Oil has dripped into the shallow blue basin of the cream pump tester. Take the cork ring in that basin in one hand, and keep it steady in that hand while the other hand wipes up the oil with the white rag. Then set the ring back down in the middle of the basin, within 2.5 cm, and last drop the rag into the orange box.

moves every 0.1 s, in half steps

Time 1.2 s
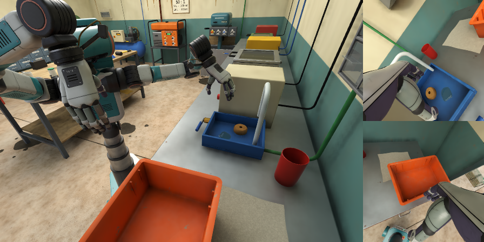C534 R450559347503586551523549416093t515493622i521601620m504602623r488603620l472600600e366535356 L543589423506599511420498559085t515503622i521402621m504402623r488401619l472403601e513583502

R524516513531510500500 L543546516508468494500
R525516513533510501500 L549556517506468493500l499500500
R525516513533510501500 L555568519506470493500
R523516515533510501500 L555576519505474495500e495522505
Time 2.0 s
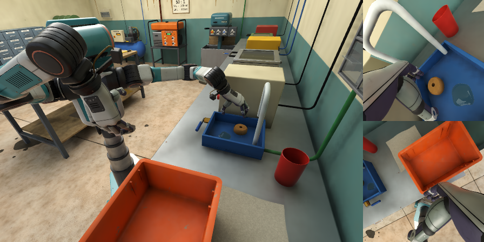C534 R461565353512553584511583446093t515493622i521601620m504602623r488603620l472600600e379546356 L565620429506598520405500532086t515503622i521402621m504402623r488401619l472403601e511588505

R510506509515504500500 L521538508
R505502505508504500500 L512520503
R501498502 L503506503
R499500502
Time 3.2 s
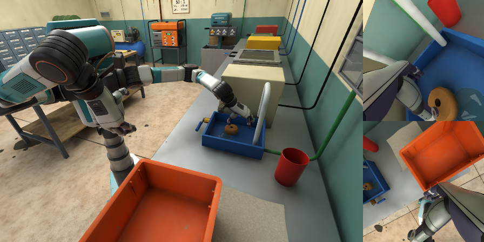C534 R462565354514549586510586450093t515493622i521601620m504602623r488603620l472600600e381549356 L574637429506598520405499532087t515504622i521402621m504402623r488401619l472403601e512589503

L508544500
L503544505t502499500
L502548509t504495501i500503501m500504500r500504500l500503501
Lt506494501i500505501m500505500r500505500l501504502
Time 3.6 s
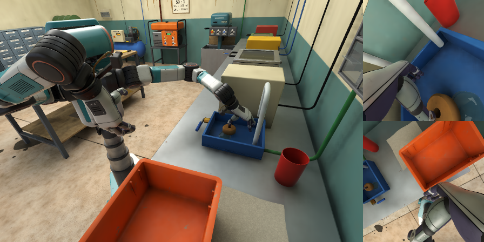C534 R461565354514549586510586450093t515493622i521601620m504602623r488603620l472600600e381549356 L574638427503598520405497532088t506506621i521404621m504403623r488403619l472405602e513587500

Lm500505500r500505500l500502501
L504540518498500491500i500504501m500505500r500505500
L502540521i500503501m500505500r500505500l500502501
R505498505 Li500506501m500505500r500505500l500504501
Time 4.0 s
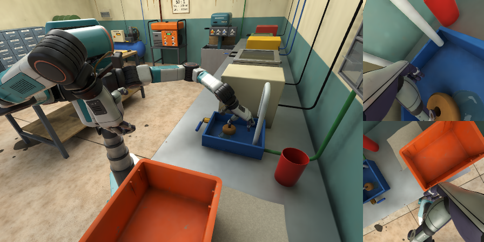C534 R461565355514549586510586450093t515493622i521601620m504602623r488603620l472600600e381549356 L574638427503598521405496532080t508504621i521409622m504410623r488410619l472407603e514587500

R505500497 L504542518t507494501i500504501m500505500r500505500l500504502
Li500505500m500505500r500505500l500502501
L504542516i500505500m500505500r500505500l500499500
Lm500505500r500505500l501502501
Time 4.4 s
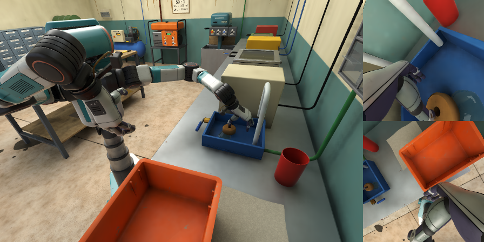C534 R461565354514549586510586450093t515493622i521601620m504602623r488603620l472600600e381549356 L574638427502598521405495532074t507504621i521416623m504416623r488416619l472409604e514586500

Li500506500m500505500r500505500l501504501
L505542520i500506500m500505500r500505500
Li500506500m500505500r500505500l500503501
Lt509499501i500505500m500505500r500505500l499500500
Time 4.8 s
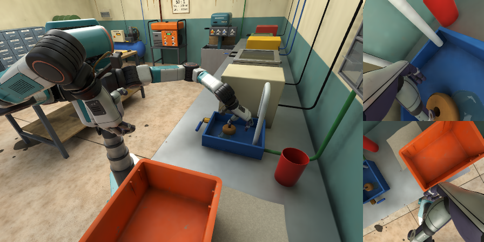C534 R461565354514549586510586450093t515493622i521601620m504602623r488603620l472600600e381549356 L574638427502598521405496532067t507505621i521422623m504422623r488422619l472414605e514587500

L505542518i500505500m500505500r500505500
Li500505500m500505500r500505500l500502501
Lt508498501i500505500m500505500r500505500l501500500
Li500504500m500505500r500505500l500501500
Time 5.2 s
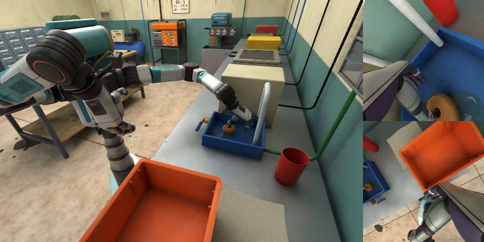C534 R461565354514549586510586450093t515493622i521601620m504602623r488603620l472600600e381549356 L574638427503598521405496532063t507506621i521428623m504428623r488428619l472414605e514587500

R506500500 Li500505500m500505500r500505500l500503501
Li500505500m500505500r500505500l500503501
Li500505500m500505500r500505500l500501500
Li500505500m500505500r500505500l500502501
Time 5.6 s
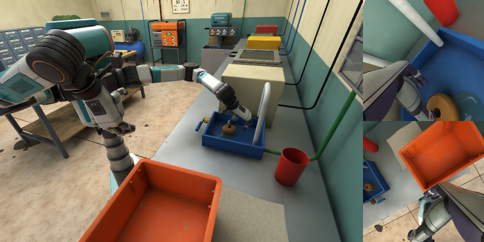C534 R461565354514549586510586450093t515493622i521601620m504602623r488603620l472600600e381549356 L574638427503598521405496532057t507506620i521434623m504434623r488434619l472417606e514587500

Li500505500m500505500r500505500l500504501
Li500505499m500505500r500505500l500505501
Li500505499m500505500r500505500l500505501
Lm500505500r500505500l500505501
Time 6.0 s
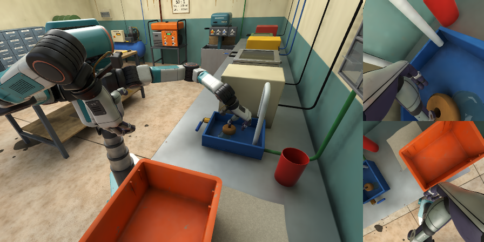C534 R461565354514549586510586450093t515493622i521601620m504602623r488603620l472600600e381549356 L574638427503598521405496532051t507506620i521441622m504440623r488440620l472422607e514587500

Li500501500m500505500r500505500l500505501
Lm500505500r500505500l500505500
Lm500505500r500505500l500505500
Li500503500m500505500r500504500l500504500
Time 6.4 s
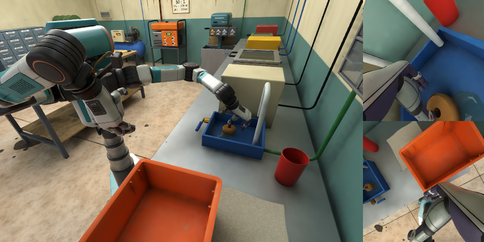C534 R461565354514549586510586450093t515493622i521601620m504602623r488603620l472600600e381549356 L574638427503598521405496532047t507506620i521441622m504447623r488446620l472429608e514587500

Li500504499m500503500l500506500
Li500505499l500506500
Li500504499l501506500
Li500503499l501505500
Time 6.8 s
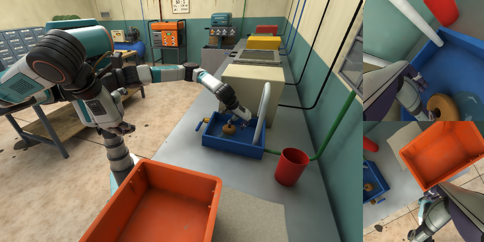C534 R461565354514549586510586450093t515493622i521601620m504602623r488603620l472600600e381549356 L574638427503598521405496532044t507506620i521446621m504449623r488448620l472436608e514587500

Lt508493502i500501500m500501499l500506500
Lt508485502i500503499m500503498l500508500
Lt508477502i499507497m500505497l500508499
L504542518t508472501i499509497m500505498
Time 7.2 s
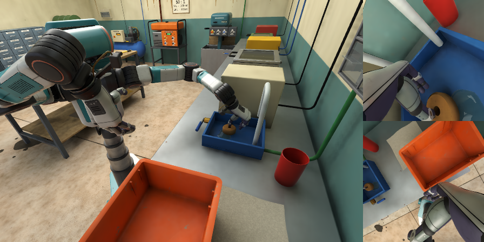C534 R461565354514549586510586450093t515493622i521601620m504602623r488603620l472600600e381549356 L573638427502598521405495532034t507502623i520452619m504453621r488448620l472445607e514587500

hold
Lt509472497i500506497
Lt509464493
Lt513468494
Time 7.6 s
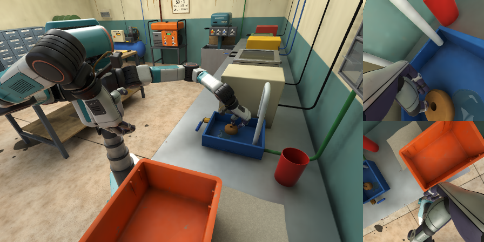C534 R461565354514549586510586450093t515493622i521601620m504602623r488603620l472600600e381549356 L574638428503598521405496532007t501479619i520459615m504455620r488448620l473446607e514587500

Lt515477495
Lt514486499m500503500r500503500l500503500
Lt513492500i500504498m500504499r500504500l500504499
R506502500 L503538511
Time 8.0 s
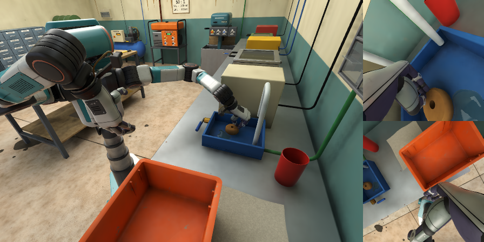C534 R461565354514549586510586450093t515493622i521601620m504602623r488603620l472600600e381549356 L574639428507598520405500532000t504469616i520458616m504457620r488451620l472449606e513588501

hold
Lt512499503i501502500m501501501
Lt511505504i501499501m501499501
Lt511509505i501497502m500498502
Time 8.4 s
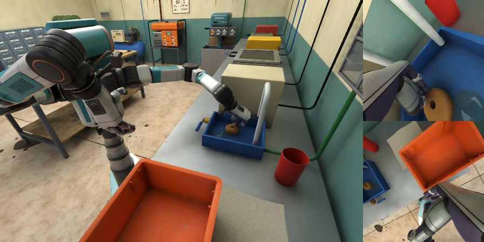C534 R461565354514549586510586450093t515493622i521601620m504602623r488603620l472600600e381549356 L574639428507598520405500532000t505469616i520459616m505457620r488452620l473450606e513588501

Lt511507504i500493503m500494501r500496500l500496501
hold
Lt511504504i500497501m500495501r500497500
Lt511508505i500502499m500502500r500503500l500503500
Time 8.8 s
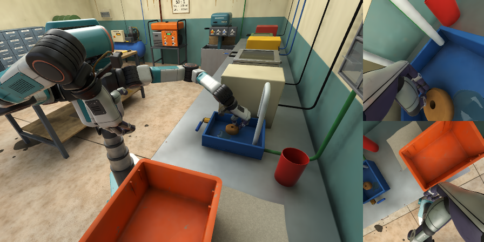C534 R461565354514549586510586450093t515493622i521601620m504602623r488603620l472600600e381549356 L574639428507598520405500533002t504470616i520453618m505452621r488448620l473447607e513588501

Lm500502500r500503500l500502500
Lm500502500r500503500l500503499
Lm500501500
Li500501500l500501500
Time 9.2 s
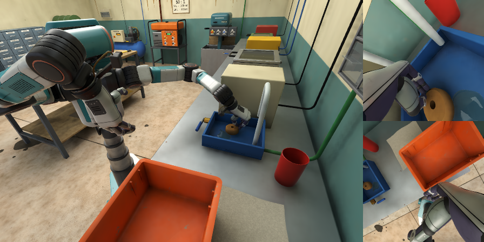C534 R461565354514549586510586450093t515493622i521601620m504602623r488603620l472600600e381549356 L574639428507598520405500533001t504470616i521455618m504454622r488452620l472450606e513588501

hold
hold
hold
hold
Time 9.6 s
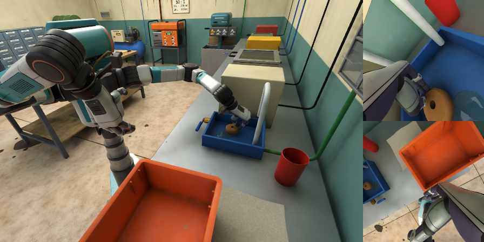C534 R461565354514549586510586450093t515493622i521601620m504602623r488603620l472600600e381549356 L575639428507598520405500533000t504470616i521455618m504454622r488452620l472450606e513588501

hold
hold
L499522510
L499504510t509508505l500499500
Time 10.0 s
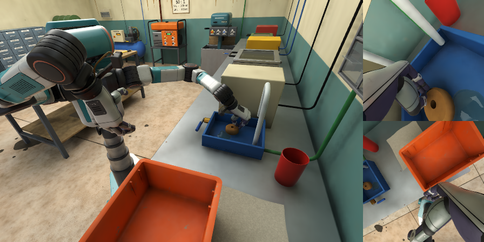C534 R461565354514549586510586450093t515493622i521601620m504602623r488603620l472600600e381549356 L575638428507598520405500532000t507470617i521455618m504454622r488452620l472450606e513588502

L494482509t508513506i501488504m499488504r498489503l496489502
L482464505t506522505i501470506m499464504r498472504l495471501
L466460503t503526502i500452503m500449501r498456500l500458495
L454474502t502520500m500463498r501466498
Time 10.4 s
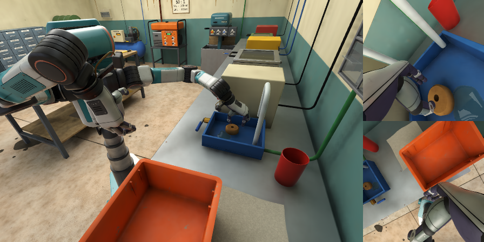C534 R462565354514549586510586450093t515493622i521601620m504602623r488603620l472600600e381549356 L569632429507598520405500532064t514495623i521418624m504414626r485418623l469416606e511591504

L458486501t501512499i499476497m501482497r502481497l503484495
L470492502i500491498m500494498r502489497l502492497
L483496502t500502500
hold
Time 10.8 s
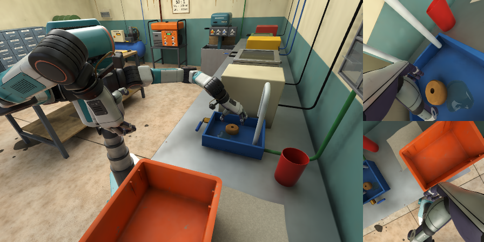C534 R462565354514549586510586450093t515493622i521601620m504602623r488603620l472600600e381549356 L564630430507598520405500532085t515502622i521403621m504403623r488402619l472404601e510593506

hold
hold
L500516500
L498534499
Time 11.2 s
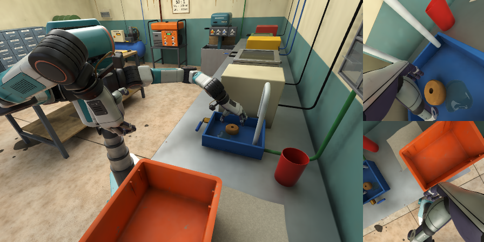C534 R462565354514549586510586450093t515493622i521601620m504602623r488603620l472600600e381549356 L564633429507598520405500532085t515503622i521403621m504402623r488401619l472403601e510593506

L498544501
L499544502
L500540500
L498532499
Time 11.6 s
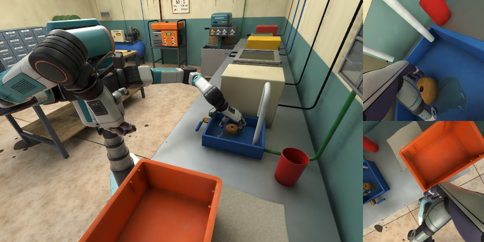C534 R462565354514549586510586450093t515493622i521601620m504602623r488603620l472600600e381549356 L564642429507598520405500532085t515503622i521403621m504402623r488401619l472403601e509593506

L498518501
hold
L499500502
Lt500498500i500498500m500501500r500503500l500501501
